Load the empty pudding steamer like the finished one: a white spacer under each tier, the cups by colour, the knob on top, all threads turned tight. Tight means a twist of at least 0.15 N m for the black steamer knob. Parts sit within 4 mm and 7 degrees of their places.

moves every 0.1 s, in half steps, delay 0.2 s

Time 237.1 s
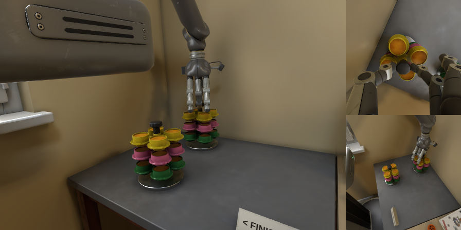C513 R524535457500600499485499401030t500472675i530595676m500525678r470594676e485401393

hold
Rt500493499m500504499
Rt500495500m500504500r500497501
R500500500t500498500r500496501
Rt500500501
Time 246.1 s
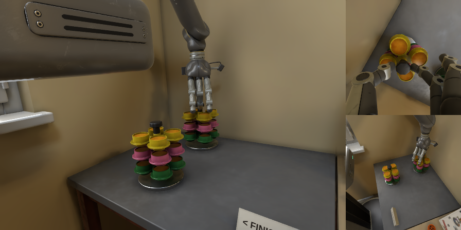C513 R524535457500600500493500400037t500467675i530595676m500528677r470595676e483401394

Rm500503501r500497501
Rt500501500i500498500m500502501
hold
Ri500498500r500498500
Ri500497501r500498500
Ri500496501r500498500
Rr500497501
R500500500500498500500i500497501r500497501
R500498500500484500500i500497501r500497501
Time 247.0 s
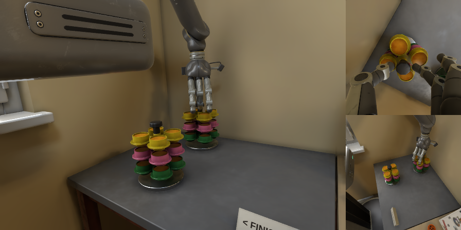C513 R524535457500600500493500400044t500465676i530589677m500533678r470589677e483401394

R500498500500464500500e520498491
R500500500500436500500i500498500r500498500
R500500500500412500500i500498500r500498500
R500500500499402501500r500498500
R500500500499400501500i500498500r500498500
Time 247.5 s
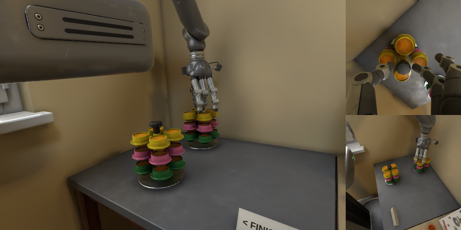C513 R524535457500600500530500405044t500465675i530586678m500533678r470585678e487400393

R500500500500398500500i500498500r500497500
R500500500500400500500i500497500
R499500499500400500500i500497500r500498500e541500484
R500500500500400503500
R501500499500400503500
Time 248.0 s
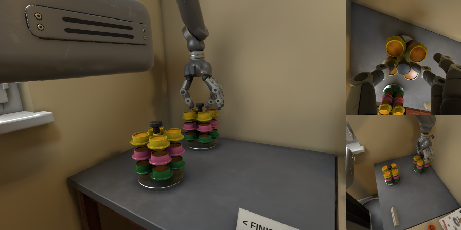C513 R523535457501600500596499471044t500465676i530582678m500533678r470581678e496400389

R501500499500400500500
R499500499500400500500
R499500499500400500500
R500500500500400500500
R501498501499400501500
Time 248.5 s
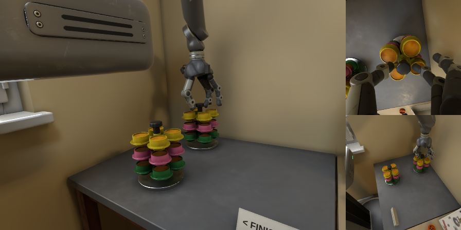C513 R523535457500600500578500563044t500465676i530580678m500533678r470581678e506401385

R500500500499400501500
R501500499500400500500
R500500500500400500500e532514484
R500500500500398500500
R500500500500398500500
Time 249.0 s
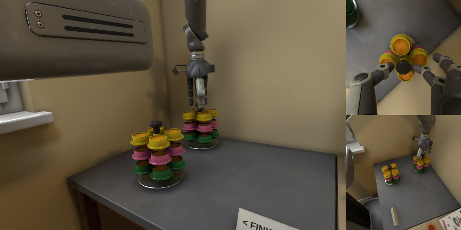C513 R523535457500600500482500598044t500465676i530580678m500532678r470581678e515404380

R500500500499400501500
R500500500499402501500
R500500500500400500500
R500500500500400500500
R499500499500400500500
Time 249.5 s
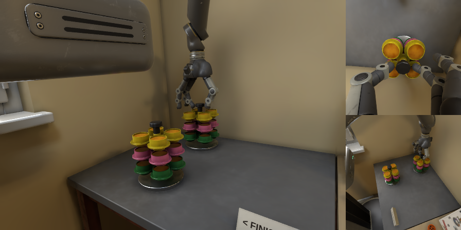C513 R524535457500600500413500549044t500465676i530580678m500532678r470581678e520407378

R500500500500400500500
R500500500500398500500
R500500500500400500500e522518488
R500500500500406500500
R501500499500442500500
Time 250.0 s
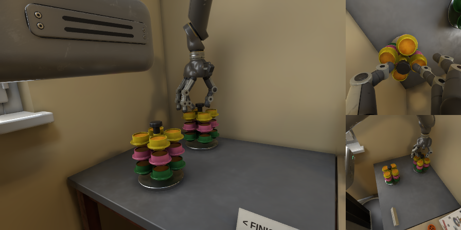C513 R524535457501600500411500455044t500465676i530580678m500532678r470581678e525410376

hold
hold
hold
R501500501499504501500t500504500i500530489m500496500r500530489
R501500501500506503500t500511500i500545479m500489500r500544479
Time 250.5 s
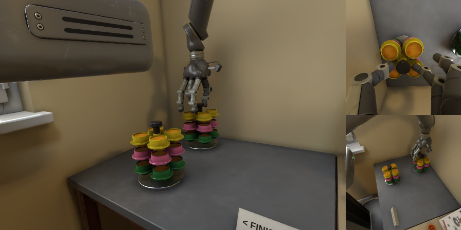C513 R523535457501600500432500427044t500465676i530580678m500532678r470581678e528412374

R500502500501508501500t500503500i500537481m500495499r500536481
R500500500500510500500t500502500i500519487m500498500r500518487
R500500500500510500500t500501500i500505496m500496499
R500500500500510500500t500507498i500498502m500489497r500499502
R500500500500510500500t500511497i500493506m500483495r500495504
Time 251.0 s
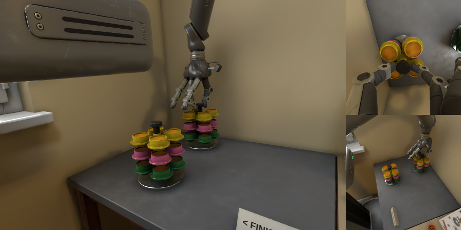C513 R524535457499600500427499432035t500470676i530624658m500528678r470623658e528413374

R501500501500512500500t500512497i500493506m500481494r500492506
R501498501500522500500t500511497i500492506r500492506
R500498500500534500500i500492506r500492506
R500500500500556500500i500492506r500492505
R500500500499578499500i500492505r500492505
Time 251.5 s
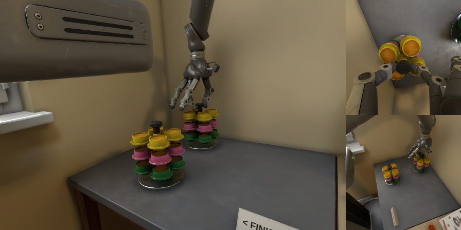C513 R524535457499600500414499448030t500472675i530614665m500526678r470614665e527412375

R500500500499590499500i500492505r500492505
R500500500500596500500r500493504
R500500500500600500500i500493504r500493504e486488506
R500500500500600500500r500493504
R500500500500600500500
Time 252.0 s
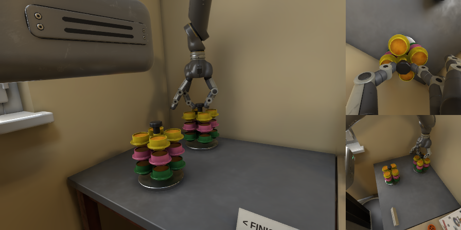C513 R524535457499600500402499522030t500472676i530605672m500526678r470604671e523409377

R500500500499600499500i500497501r500494503
R500500500499602499500
R500500500500604500500i500497501e480490509
R500500500500604500500i500496501
R500500500500606500500
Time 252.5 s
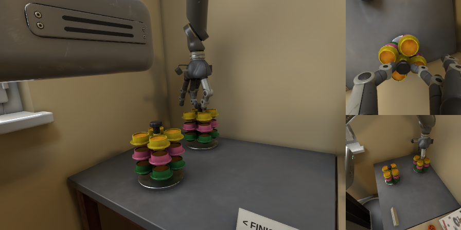C513 R524535457500600500464500593030t500472676i530598675m500525678r470596676e517405380

R500500500500606500500
R500500500500604500500
R500500500500604500500
R500500500500604500500
R500500500500606500500e473494513
